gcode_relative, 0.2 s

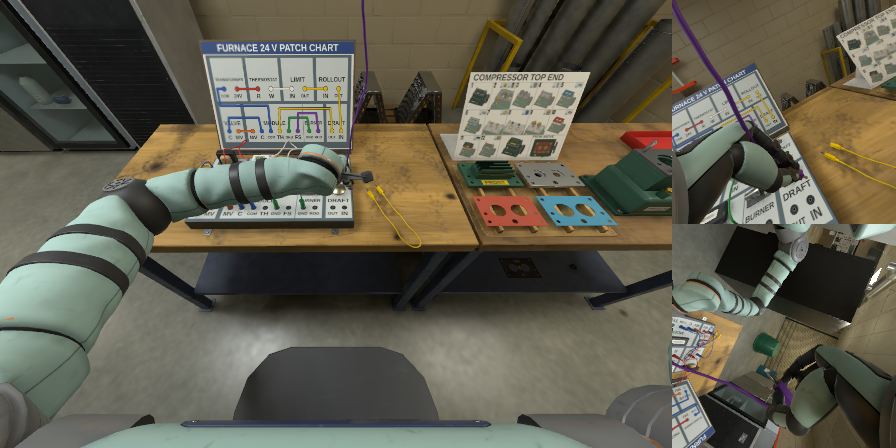R 504 -64 588, 72 51 -47, -57 82 1, 3, tips 15 27 91, 16 48 92, 5 38 53. L 545 -35 185, 17 -34 -92, -99 -7 -16, 0, tips 13 -31 104, 18 -38 104, 6 -49 106. Base. Head 0 49. Camera 118 -1 585, 59 0 -81, 0 -100 0

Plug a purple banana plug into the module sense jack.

T1 G91 G1 X-3.3 Y0.4 Z1.4 A0.0 B0.0 C0.0 S0.0
T2 G91 G1 X-2.2 Y0.3 Z1.4
M100 (base) 0.4 0.0 0.0
